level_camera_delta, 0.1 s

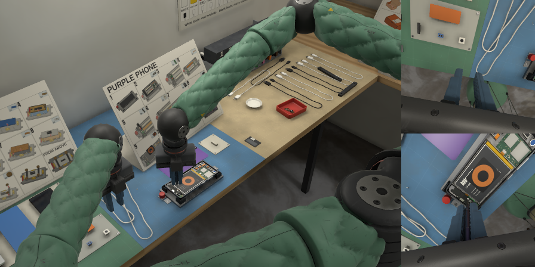R -73 917 899, 0 100 0, 99 0 11, 9. L -225 854 752, 0 100 0, 72 0 69, 20. Base. Camera 994, 0 64 77, 100 0 0

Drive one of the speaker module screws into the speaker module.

R498502500500554500492 L500500500 B500500500
